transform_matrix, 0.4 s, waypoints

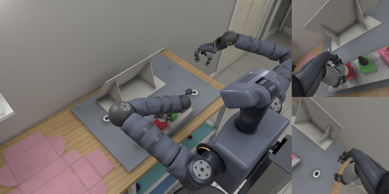R 490 -351 1112, 1 0 -100, 100 10 1, 40, tips 14 19 124, 24 74 125, 6 74 125, -10 40 66, -21 39 59. L 424 18 987, -1 0 -100, -97 -22 2, 33, tips 15 -22 124, 23 -71 125, 6 -70 125, -10 -40 63, -21 -39 57. Base. Camera -85 600 1985, 50 -45 -74, -67 -74 1
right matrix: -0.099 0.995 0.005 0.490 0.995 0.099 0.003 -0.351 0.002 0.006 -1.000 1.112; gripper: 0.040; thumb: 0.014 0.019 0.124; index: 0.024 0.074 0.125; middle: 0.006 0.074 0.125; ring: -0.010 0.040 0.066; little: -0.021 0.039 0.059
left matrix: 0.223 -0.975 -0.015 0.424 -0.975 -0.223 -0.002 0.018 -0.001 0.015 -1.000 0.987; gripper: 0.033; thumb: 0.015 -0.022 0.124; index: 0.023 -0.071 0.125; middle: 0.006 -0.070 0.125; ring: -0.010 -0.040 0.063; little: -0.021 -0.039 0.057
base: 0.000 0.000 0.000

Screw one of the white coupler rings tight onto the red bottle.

right matrix: -0.113 0.994 0.004 0.490 0.994 0.113 0.005 -0.351 0.004 0.004 -1.000 1.113; gripper: 0.039; thumb: 0.015 0.019 0.124; middle: 0.006 0.075 0.126; little: -0.021 0.039 0.060
left matrix: -0.604 -0.797 -0.013 0.423 -0.797 0.605 -0.004 0.019 0.011 0.008 -1.000 0.987; gripper: 0.019; thumb: 0.017 -0.049 0.116; index: 0.022 -0.055 0.121; middle: 0.006 -0.057 0.120; ring: -0.010 -0.041 0.058; little: -0.021 -0.039 0.054
